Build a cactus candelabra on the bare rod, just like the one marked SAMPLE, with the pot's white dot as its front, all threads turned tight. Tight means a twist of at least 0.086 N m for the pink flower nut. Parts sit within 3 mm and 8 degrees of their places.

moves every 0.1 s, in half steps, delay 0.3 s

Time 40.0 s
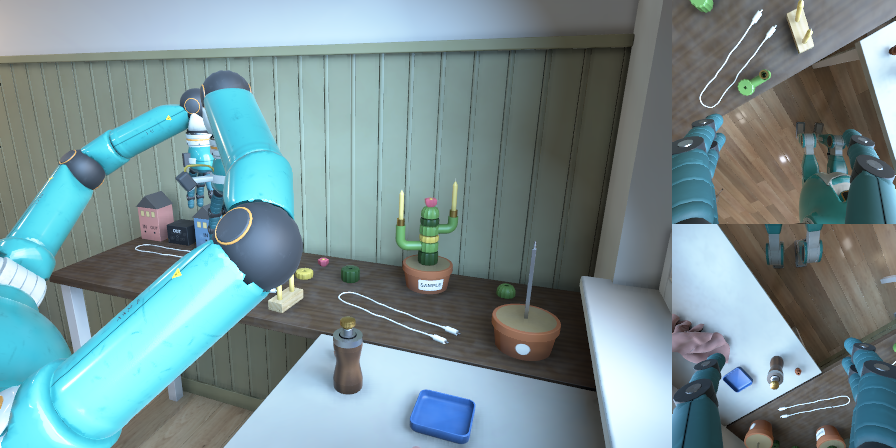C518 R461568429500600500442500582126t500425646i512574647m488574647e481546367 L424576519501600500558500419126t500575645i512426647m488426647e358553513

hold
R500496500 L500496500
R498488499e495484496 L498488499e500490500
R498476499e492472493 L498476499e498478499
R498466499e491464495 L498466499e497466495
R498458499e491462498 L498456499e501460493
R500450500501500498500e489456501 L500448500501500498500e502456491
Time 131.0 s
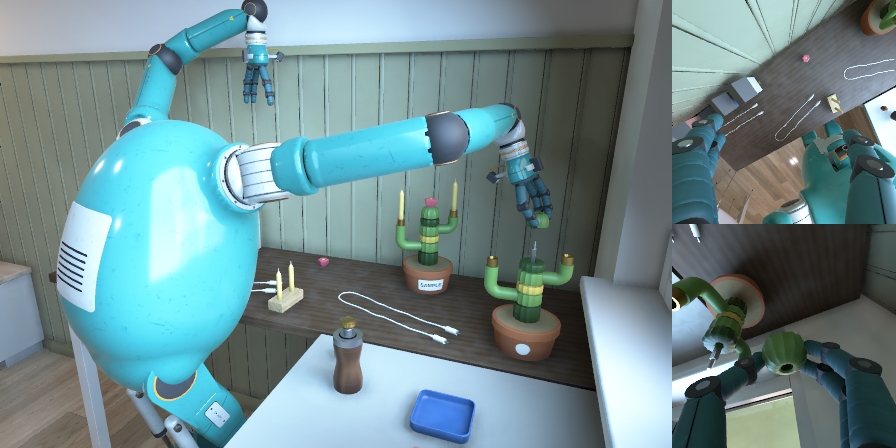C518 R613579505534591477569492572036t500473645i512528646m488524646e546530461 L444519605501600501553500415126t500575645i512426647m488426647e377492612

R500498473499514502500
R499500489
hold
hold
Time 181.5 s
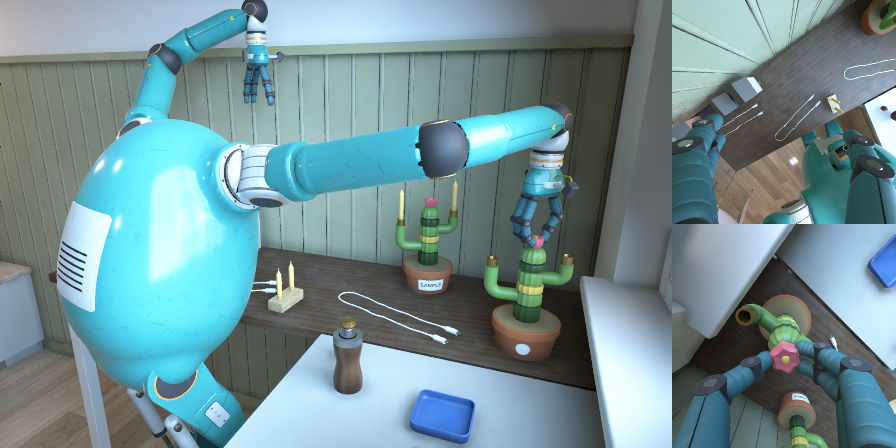C518 R603583484500600501405500470023t500480645i512520646m488520646e542532443 L444519605501600501553500415126t500575645i512426647m488426647e377492612

R498500499500602500500i500484494m500486496
R498500499502602501500
R498500499502602501500
R498500499500604500500
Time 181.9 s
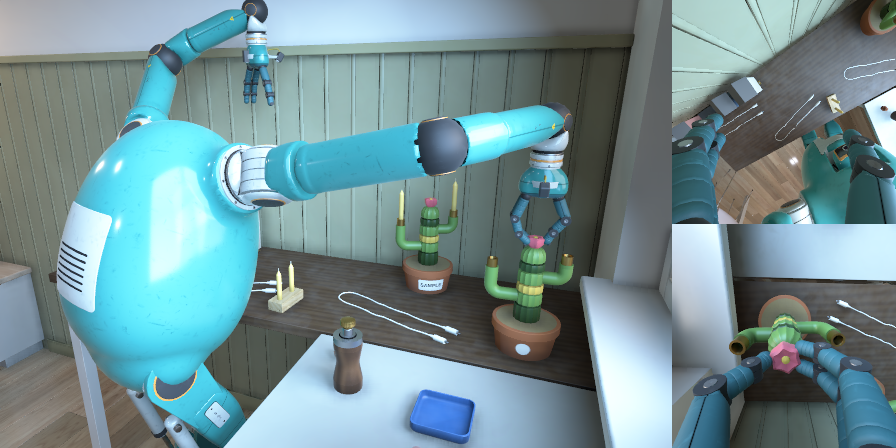C518 R603583484500600500408500540023t500480645i512520646m488520646e541531443 L444519605501600501553500415126t500575645i512426647m488426647e377493612

R498500499500604500500t500519492m500487495
R498500499502604501500
R500500500502596501500
R500500500500586500500t500518493i500485495m500487496
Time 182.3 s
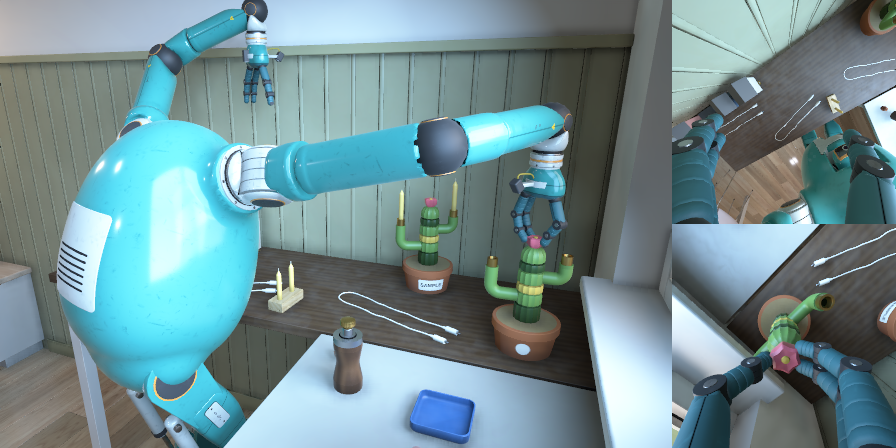C518 R603583483500600500461500592023t500480645i512520646m488520646e541531442 L444519605501600501553500415126t500575645i512426647m488426647e377493612

R500500500500574500500
R500500500500562500500
R500500500500554500500
R500500500500550500500
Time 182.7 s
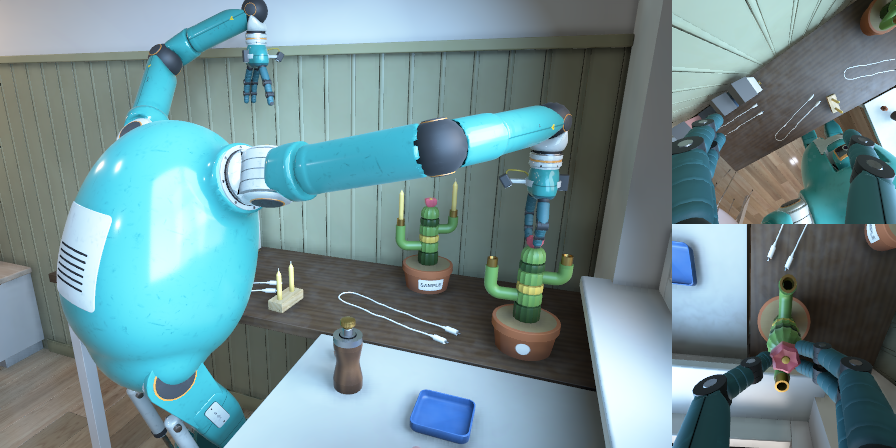C518 R603583483500600500531500595023t500480645i512520646m488520646e541531442 L444519605501600501553500415126t500575645i512426647m488426647e377493612

R500500500502548501500e497492500
R500500500502550501500
R500500500500550500500
R500500500500550500500
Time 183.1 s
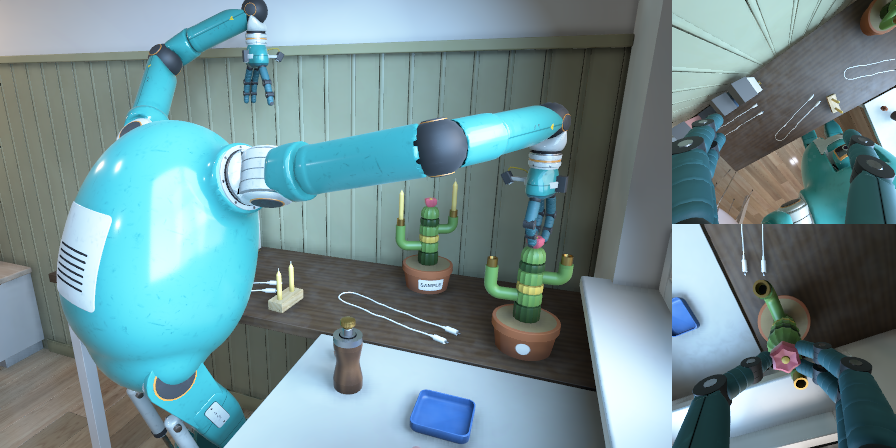C518 R603583483500600500567500574023t500480645i512520646m488520646e541531442 L444519605501600501553500415126t500575645i512426647m488426647e377493612

R500500500500550500500
R500500500500550500500t500517493
R500500500500550500500m500488496
R500500500500550500500
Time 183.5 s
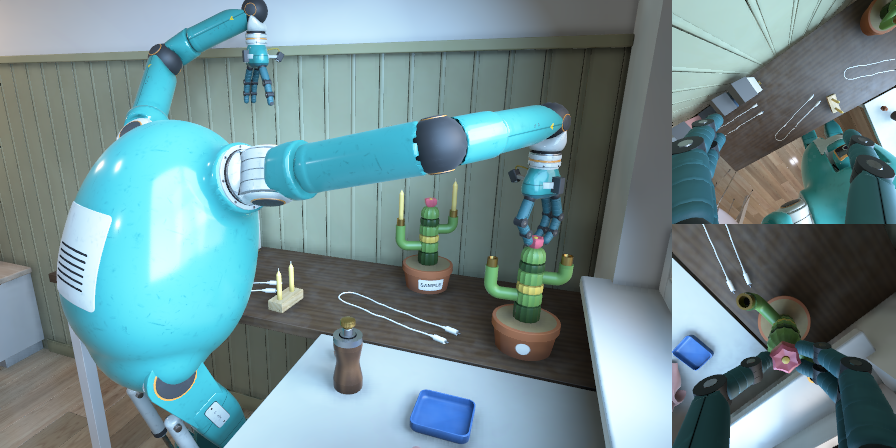C518 R602583484500600501590500545023t500480645i512520646m488520646e541530442 L444519605501600501553500415126t500575645i512426647m488426647e377492612

R500500500500542500500
R500500500500528500500
R500500500500520500500
R500500500500498500500
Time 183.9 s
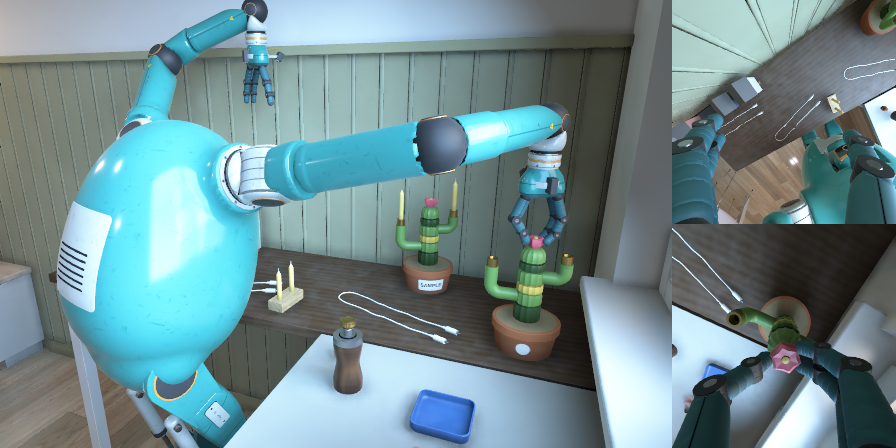C518 R602583484500600500600500509023t500480645i512520646m488520646e541531442 L444519605501600501553500415126t500575645i512426647m488426647e377492612

hold
hold
hold
hold
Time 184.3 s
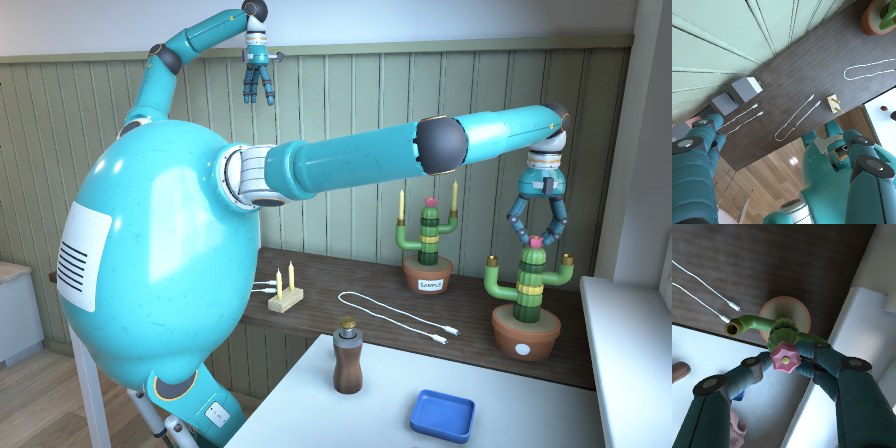C518 R602583484500600500600500497023t500480645i512520646m488520646e541531442 L444519605501600501553500415126t500575645i512426647m488426647e377492612

R500500500500518500500
R500500500500536500500
R500500500500542500500
R500500500500542500500
R500500500500542500500
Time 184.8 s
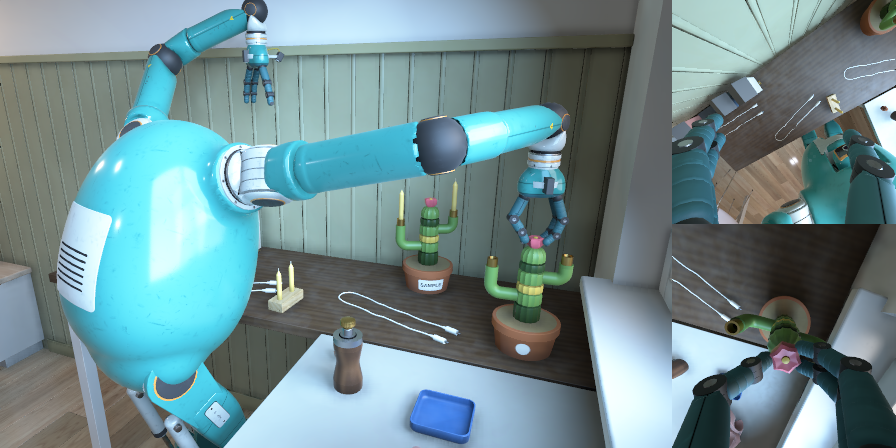C518 R602583484500600500600500494023t500480645i512520646m488520646e541531442 L444519605501600501553500415126t500575645i512426647m488426647e377492612

R500500500502540501500
R498500499502526501500
hold
hold
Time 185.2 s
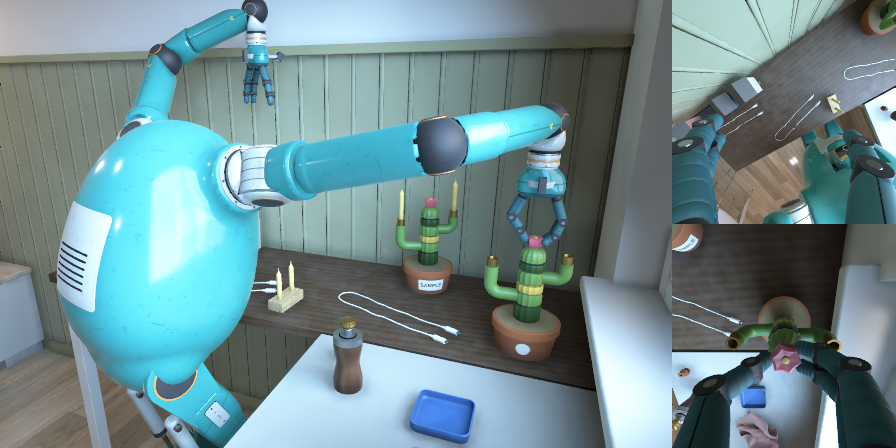C518 R602583484501600500593499464023t500480645i512519646m488520646e541531442 L444519605501600501553500415126t500575645i512426647m488426647e377492612

hold
hold
hold
hold
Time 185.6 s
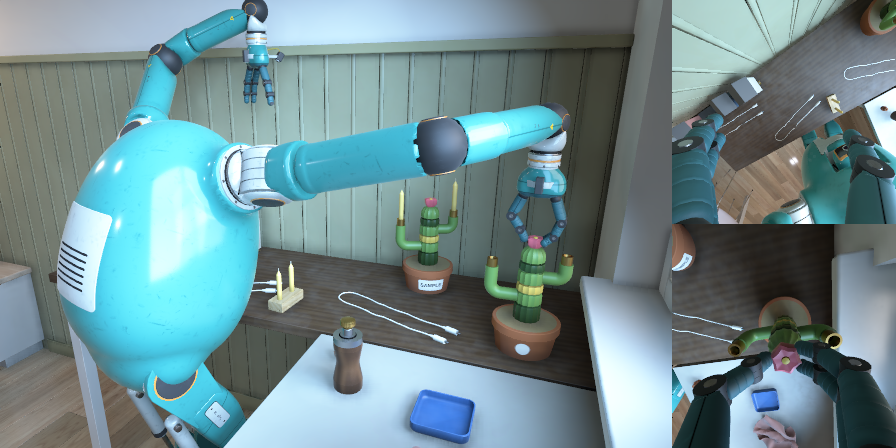C518 R602583484500600501589500454023t500480645i512519646m488520646e541531442 L444519605501600501553500415126t500575645i512426647m488426647e377492612

R498498499t500513496i500490497m500490497
Rt500504499i500496499m500497499
Rt500499500i500501500m500501500
R498496499t500498500i500502500m500502500
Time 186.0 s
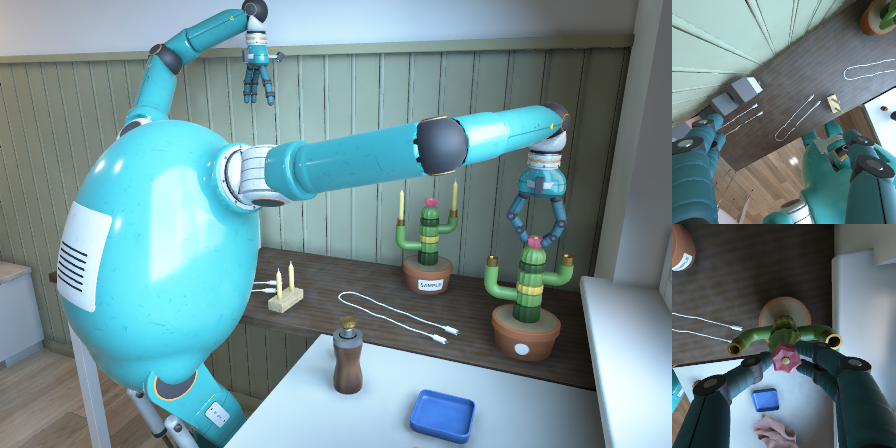C518 R602583484500600501588500453023t500480645i512519646m488520646e541531442 L444519605501600501553500415126t500575645i512426647m488426647e377492612

Rt500497500i500503500m500503500
Rt500496500i500504500m500504500
R500500500t500490500i500511499m500509500
Ri500509500
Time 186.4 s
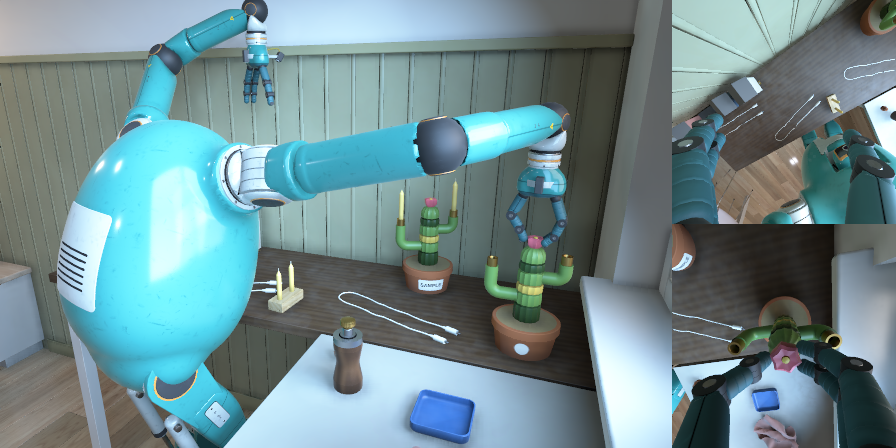C518 R602583484500600501588500453027t500478645i512522647m488522646e541531442 L444519605501600501553500415126t500575645i512426647m488426647e377492612

hold
Ri500502500m500503500
R500498500
R500482503
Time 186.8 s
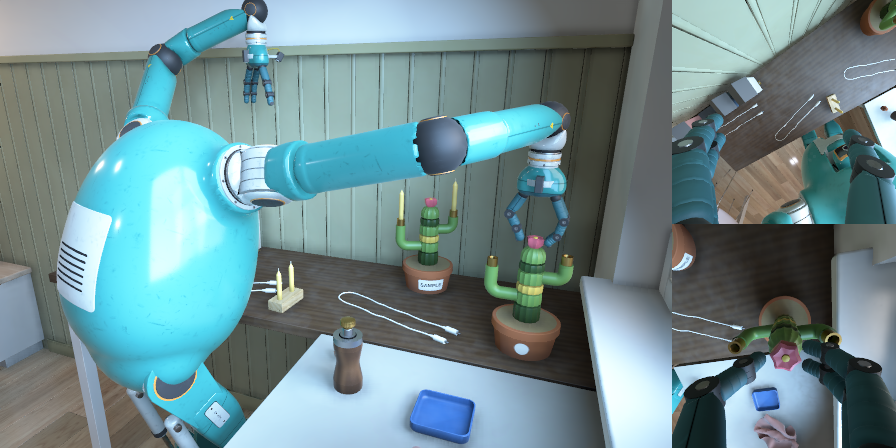C518 R602583484500600501588500453043t500470645i512530646m488529646e541531442 L444519605501600501553500415126t500575645i512426647m488426647e377492612

R498466509500498500500
R488460532500494500500
R477466557498488499500
R466488582498484499500
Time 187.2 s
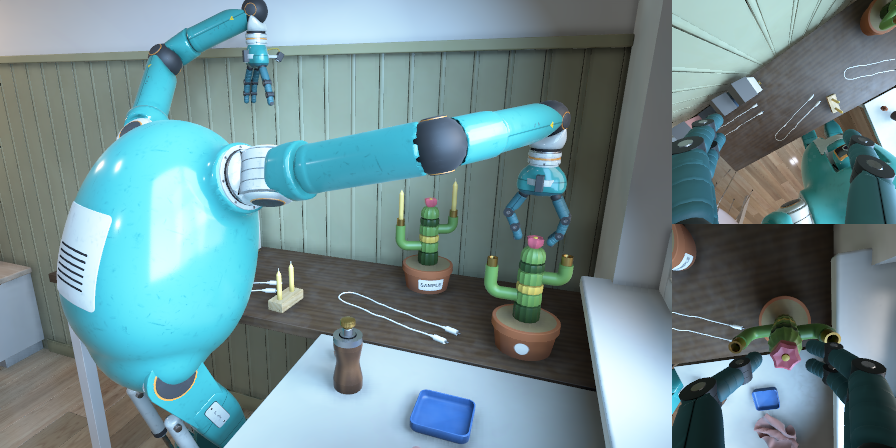C518 R602581484500600501588500453047t500467645i512532647m488532646e541531442 L444519605501600501553500415126t500575645i512426647m488426647e377492612

R459508598500482500500
R451518601502480501500e514508539
R444522597502478501500e512506535
R429522587500476500500e509504526
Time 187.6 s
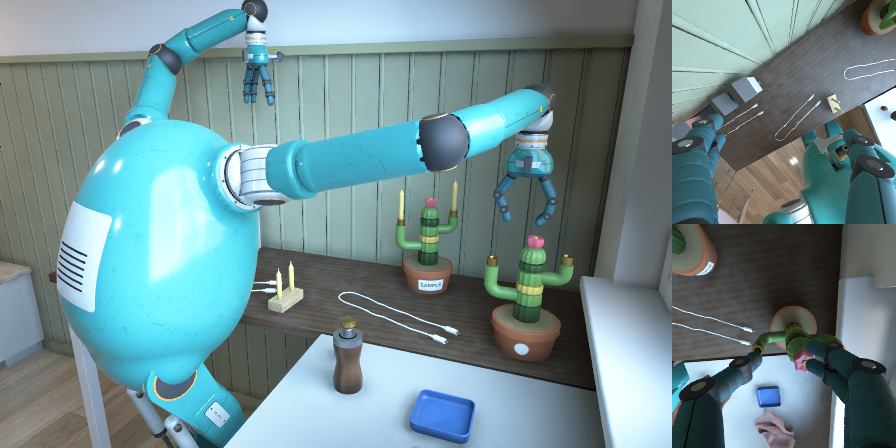C518 R598575495501600500592499460047t500467645i512532646m488532646e543530446 L444519605501600501553500415126t500575645i512426647m488426647e377492612

R416522575500476500500e507504519
R404522557502476501500e502502504
R396522542502478501500
R394518529502480501500
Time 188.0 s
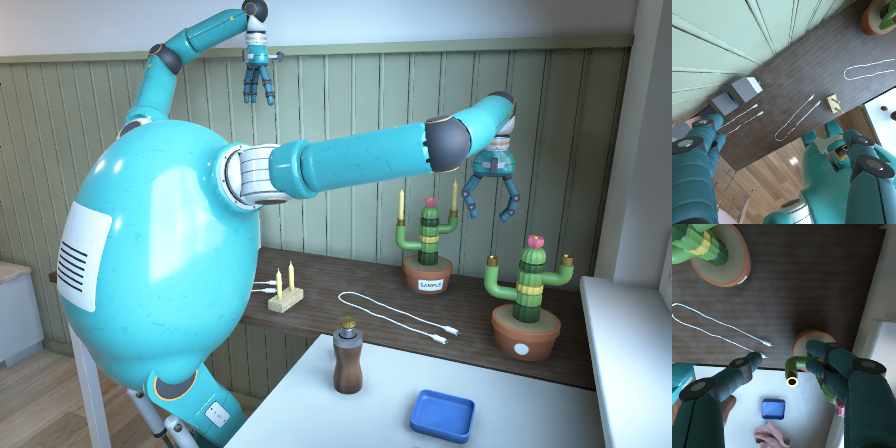C518 R585580516501600500597499476047t500467645i512532646m488532646e545532454 L444519605501600501553500415126t500575645i512426647m488426647e377492612

R399518521500480503500
R413514514500484503500
R430512510502488501500
R451508507500492500500
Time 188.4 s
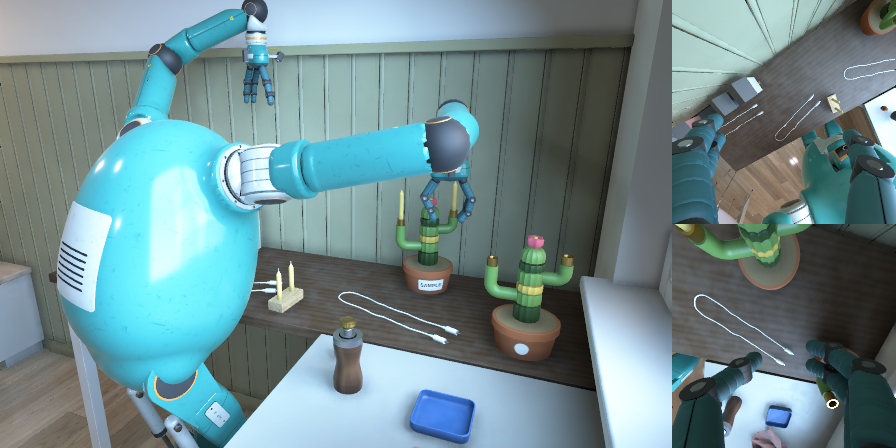C518 R564584526501600500600499493047t500467645i512532646m488532646e545532454 L444519605501600501553500415126t500575645i512426647m488426647e377492612

R469504505499494502500
R485502502
hold
hold
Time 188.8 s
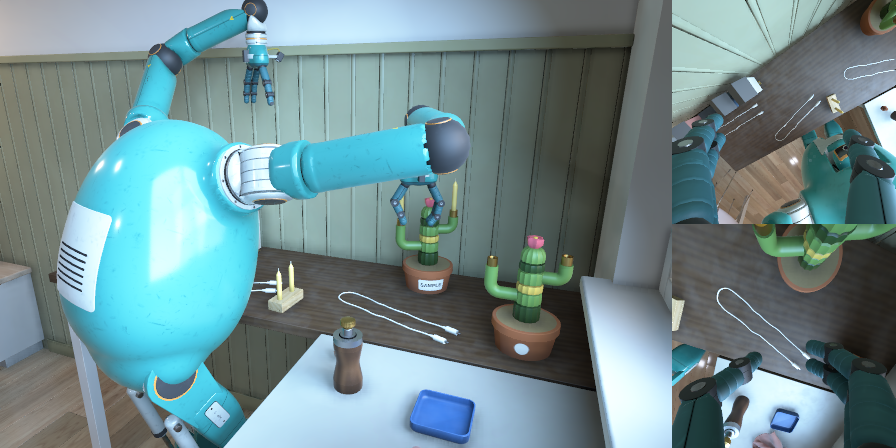C518 R548587528501600500600499502048t500467645i512532646m488532646e545532454 L444519605501600501553500415126t500575645i512426647m488426647e377492612

hold
B498498502
B492493507
B484486514
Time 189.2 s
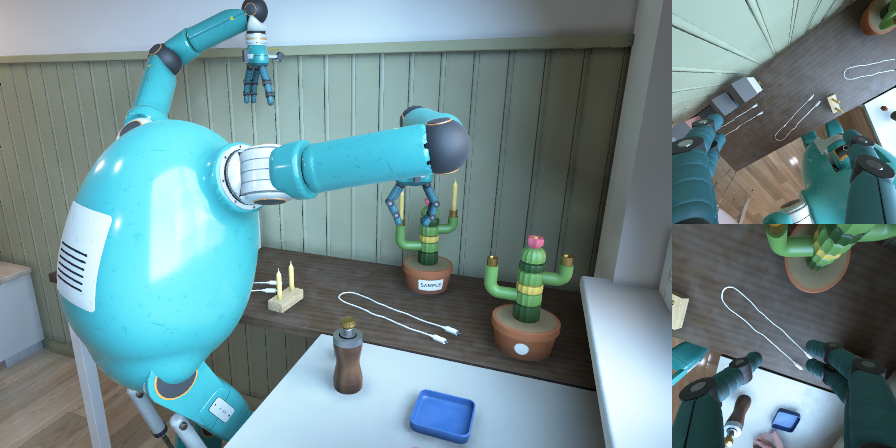C518 R546587528500600500600500504048t500467645i512532646m488532646e545533454 L444519605501600501553500415126t500575645i512426647m488426647e377492612

B475479521
B469473527
B464468532
B462466534
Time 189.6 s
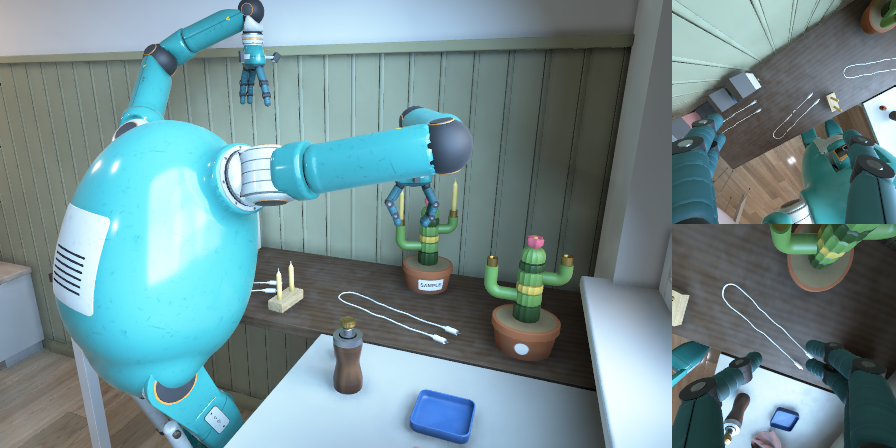C518 R545587527500600500600500507048t500467645i512532646m488532646e546533453 L441519601501600500556500417126t500575645i512426647m488426647e374492607

B461465534
R500500500 B463467533
B467470530
B472475525
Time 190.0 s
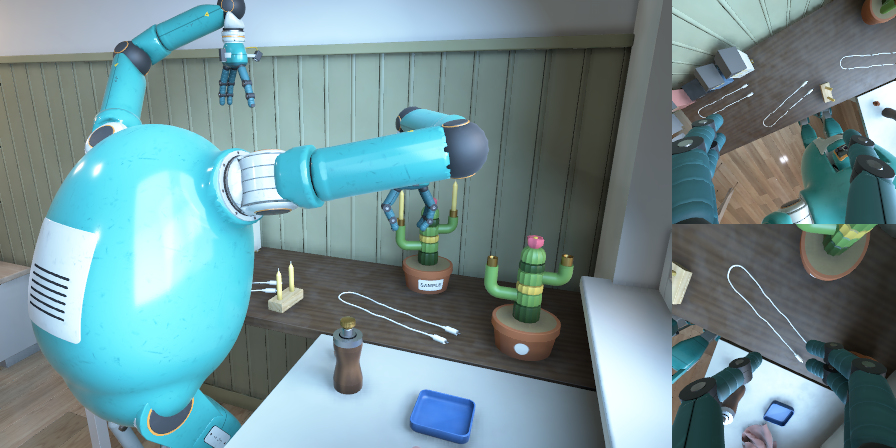C518 R542587518500600500599500516048t500467645i512532646m488532646e551533445 L432519581501600501563500423126t500575645i512426647m488426647e365492583

B479481519
B487489512
hold
hold
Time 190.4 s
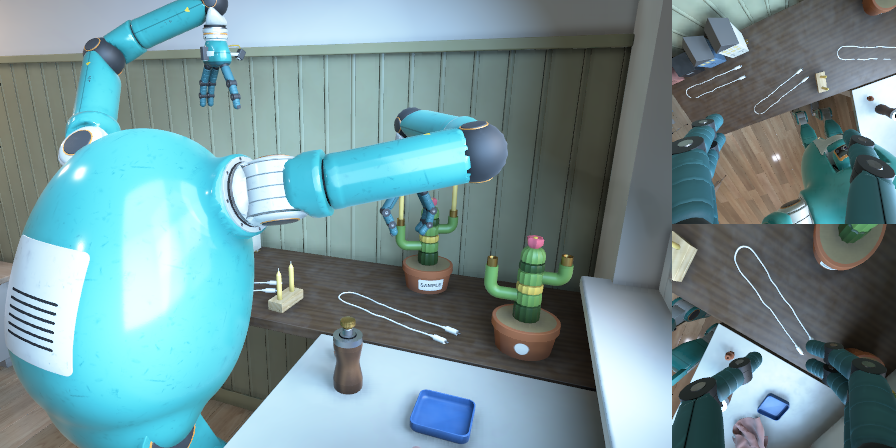C518 R541587510500600500597500524048t500467645i512532646m488532646e555533438 L426519564501600501570500428126t500575645i512426647m488426647e358492558

hold
hold
hold
hold
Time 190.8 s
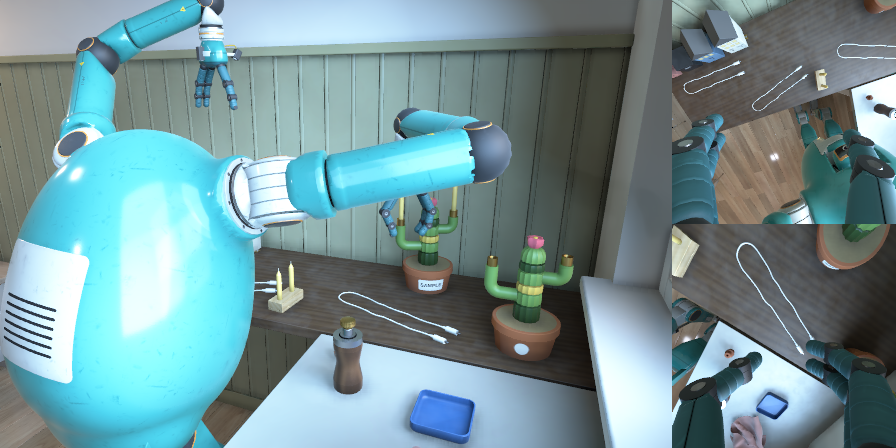C518 R540587510500600500597500526048t500467645i512532646m488532646e557533437 L424519562501600501571500429126t500575645i512426647m488426647e357492553

hold
hold
hold
hold
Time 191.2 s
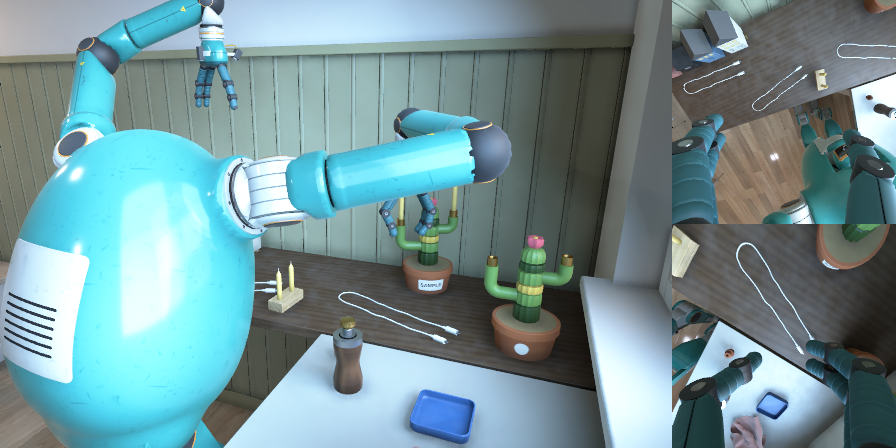C518 R541587509500600500597500526048t500467645i512532646m488532646e557533437 L425519562501600501571500429126t500575645i512426647m488426647e357492553

R482506508500498500500
R462512519
R435520531500496500500t500504500i500497500m500497500
R413526541500494500500t500503500
R400532548500492500500t500507499i500494499m500494499
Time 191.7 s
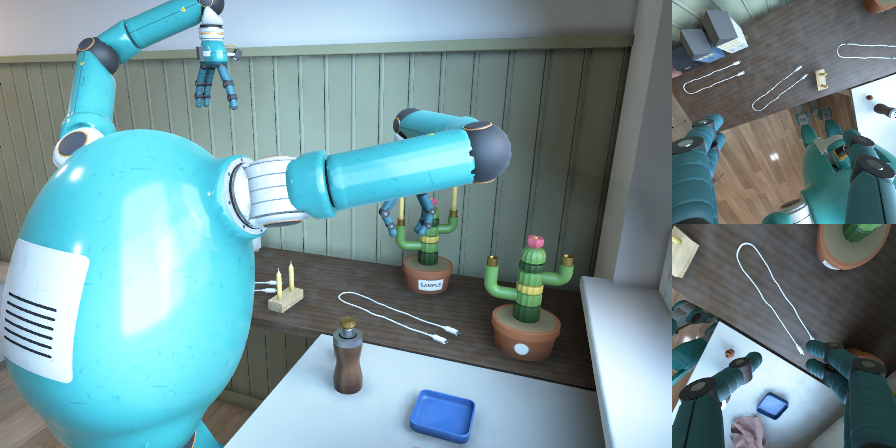C518 R539588510500600500597500526048t500467645i512532646m488532646e557533438 L425519561501600501571500429126t500575645i512426647m488426647e357492553

R394534551500492500500t500502500i500497500m500497500
R391534551500492503500t500504500i500497500m500497500e475526604
R391532551500492503500t500509498i500493499m500493499e468522600
R391532551502492501500t500502500i500499500m500499500
